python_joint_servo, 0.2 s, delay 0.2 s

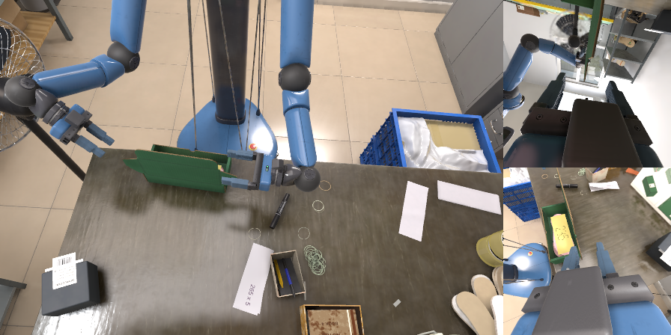R joints 29 24 94 58 -112 -82, 567 -277 231, 28 74 -61, 96 -24 14, 35. L joints 9 30 55 89 -103 84, 588 73 208, -8 -100 0, 100 -8 0, 78. Torso joints 658. Base. Camera 995 128 973, -47 1 -88, -6 100 5
right.servo_j([0.499, 0.413, 1.637, 1.019, -1.958, -1.435])
right.gripper.move(0.035)
left.servo_j([0.149, 0.527, 0.953, 1.549, -1.797, 1.468])
left.gripper.move(0.078)
torso.move(0.658)
base.move(0.000, 0.000, 0.000)

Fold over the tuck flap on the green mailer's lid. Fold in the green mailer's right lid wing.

right.servo_j([0.498, 0.415, 1.634, 1.017, -1.956, -1.436])
left.servo_j([0.149, 0.533, 0.943, 1.548, -1.797, 1.465])
base.move(-0.001, 0.000, -0.001)
